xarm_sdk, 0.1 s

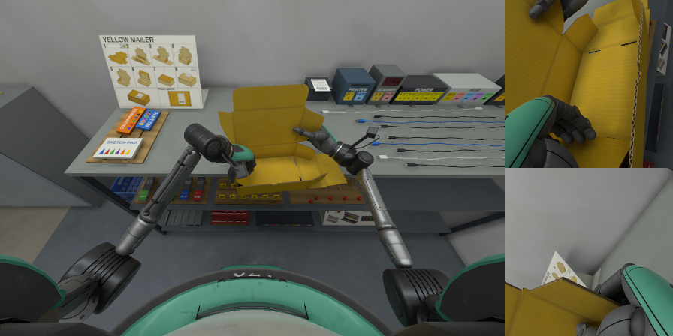R 537 -145 994, 5 98 18, 100 -4 -7, 0, tips 15 39 123, 20 51 124, 4 53 124, -12 54 122, -27 55 110. L 407 33 908, -6 8 -100, -69 71 10, 47, tips 11 -12 124, 21 -72 125, 4 -77 125, -12 -84 121, -26 -80 109. Base. Head 0 50. Camera 101 0 1360, 60 0 -80, 0 -100 0
right.set_servo_cartesian([536.5, -145.3, 993.9, -21.7, -78.7, -70.9])
right.set_gripper_position(0)
right.move_thumb(15.4, 39.1, 122.6)
right.move_index(20.4, 51.0, 124.3)
right.move_middle(3.9, 52.9, 124.0)
right.move_ring(-12.4, 53.8, 121.6)
right.move_little(-26.9, 54.8, 109.9)
left.set_servo_cartesian([407.1, 33.2, 907.7, 174.4, 0.7, -135.9])
left.set_gripper_position(416)
left.move_thumb(11.2, -12.4, 124.2)
left.move_index(20.7, -72.0, 125.1)
left.move_middle(4.1, -76.8, 125.0)
left.move_ring(-12.0, -83.8, 121.2)
left.move_little(-26.1, -80.3, 109.0)
base.move(0.0, 0.0, 0.0)
head.move(-0.1, 50.1)

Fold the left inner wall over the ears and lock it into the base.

right.set_servo_cartesian([534.9, -143.2, 987.5, -27.4, -78.5, -65.2])
right.move_thumb(10.3, 59.6, 113.3)
right.move_index(19.6, 37.2, 117.6)
right.move_middle(4.4, 48.6, 122.2)
right.move_ring(-12.0, 51.1, 120.5)
right.move_little(-28.4, 49.3, 108.2)
left.set_servo_cartesian([422.5, 43.3, 909.6, 174.1, 0.8, -140.2])
left.set_gripper_position(346)
left.move_thumb(12.0, -20.2, 123.6)
left.move_index(20.7, -74.6, 125.1)
left.move_middle(4.1, -75.8, 125.0)
left.move_ring(-12.0, -83.3, 121.2)
left.move_little(-25.8, -79.5, 109.0)
base.move(0.1, -0.1, 0.0)
head.move(0.0, 50.0)
